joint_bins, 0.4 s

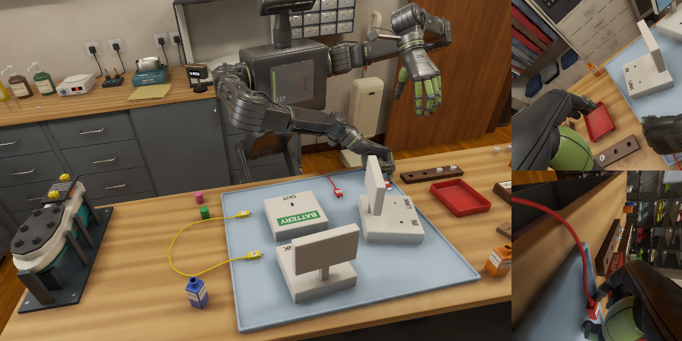R joints 94 8 -112 106 -156 54 -145, 472 126 20, 71 -10 -69, 15 99 1, 15, tips 14 25 124, 15 68 126, 6 43 75, -10 40 66, -22 39 59. L joints 112 56 -81 118 85 -87 53, 432 205 236, 0 -1 -100, -99 17 0, 96, tips 15 12 123, 21 -106 124, 4 -106 125, -13 -107 122, -28 -104 102. Torso joints 348. Base. Camera 1064 -431 612, -79 22 -57, 33 94 -9

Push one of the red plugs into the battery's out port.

129 128 128 125 130 125 126 0 128 131 128 129 124 128 128 128 128 128 128 128 128 128 128 128 128 128 128 128 128 128 255 128 128 128 128 128 128 128 128 128 128 128 128 128 128 128 128 128 128 128
